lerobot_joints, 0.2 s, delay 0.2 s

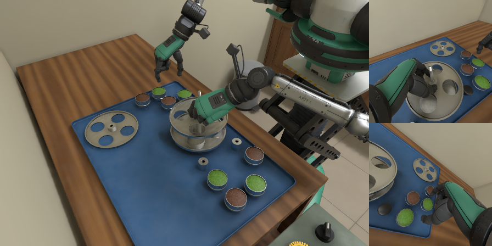R joints 91 64 -84 116 57 -69 57, 532 -219 935, -1 -1 -100, 100 0 -1, 42, tips 15 7 125, 15 86 125, 6 44 74, -10 40 66, -22 39 59. L joints 76 42 -74 111 50 -57 80, 532 -5 927, -4 -50 -86, -100 4 2, 11, tips 16 -29 124, 15 -65 125, 7 -45 63, -10 -43 56, -22 -42 50. Torso joints 229. Camera 814 461 1410, -32 -64 -69, -89 45 -1
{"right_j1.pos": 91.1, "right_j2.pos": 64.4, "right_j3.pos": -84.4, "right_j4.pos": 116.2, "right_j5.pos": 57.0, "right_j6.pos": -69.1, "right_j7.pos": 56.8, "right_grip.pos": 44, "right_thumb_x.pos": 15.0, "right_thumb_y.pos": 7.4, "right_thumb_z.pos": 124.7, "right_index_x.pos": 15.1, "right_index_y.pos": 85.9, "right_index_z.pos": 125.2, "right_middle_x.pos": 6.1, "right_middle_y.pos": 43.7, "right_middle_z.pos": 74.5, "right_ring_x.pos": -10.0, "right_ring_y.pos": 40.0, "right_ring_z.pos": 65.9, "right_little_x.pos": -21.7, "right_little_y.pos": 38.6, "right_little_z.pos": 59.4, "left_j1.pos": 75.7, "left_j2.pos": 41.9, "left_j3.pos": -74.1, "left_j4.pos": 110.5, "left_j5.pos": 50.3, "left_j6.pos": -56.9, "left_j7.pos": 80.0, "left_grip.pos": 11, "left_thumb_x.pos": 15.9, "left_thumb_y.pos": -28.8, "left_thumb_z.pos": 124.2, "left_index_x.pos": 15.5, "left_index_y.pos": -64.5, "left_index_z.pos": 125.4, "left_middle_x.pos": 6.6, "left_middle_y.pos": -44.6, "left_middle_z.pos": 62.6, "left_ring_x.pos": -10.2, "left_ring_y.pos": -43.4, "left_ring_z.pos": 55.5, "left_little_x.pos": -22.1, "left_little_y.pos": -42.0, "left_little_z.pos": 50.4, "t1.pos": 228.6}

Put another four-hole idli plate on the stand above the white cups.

{"right_j1.pos": 91.0, "right_j2.pos": 64.4, "right_j3.pos": -84.4, "right_j4.pos": 116.2, "right_j5.pos": 57.0, "right_j6.pos": -69.0, "right_j7.pos": 56.8, "right_grip.pos": 44, "right_thumb_x.pos": 14.9, "right_thumb_y.pos": 7.4, "right_thumb_z.pos": 124.7, "right_index_x.pos": 15.1, "right_index_y.pos": 85.9, "right_index_z.pos": 125.1, "right_middle_x.pos": 6.1, "right_middle_y.pos": 43.7, "right_middle_z.pos": 74.6, "right_ring_x.pos": -10.0, "right_ring_y.pos": 40.1, "right_ring_z.pos": 65.8, "right_little_x.pos": -21.1, "right_little_y.pos": 38.9, "right_little_z.pos": 58.8, "left_j1.pos": 74.6, "left_j2.pos": 41.8, "left_j3.pos": -74.6, "left_j4.pos": 110.1, "left_j5.pos": 49.0, "left_j6.pos": -55.9, "left_j7.pos": 80.2, "left_grip.pos": 0, "left_thumb_x.pos": 15.7, "left_thumb_y.pos": -32.8, "left_thumb_z.pos": 123.1, "left_index_x.pos": 15.5, "left_index_y.pos": -60.6, "left_index_z.pos": 124.4, "left_middle_x.pos": 6.6, "left_middle_y.pos": -44.2, "left_middle_z.pos": 62.9, "left_ring_x.pos": -10.4, "left_ring_y.pos": -42.8, "left_ring_z.pos": 55.8, "left_little_x.pos": -21.7, "left_little_y.pos": -42.1, "left_little_z.pos": 50.3, "t1.pos": 228.7}
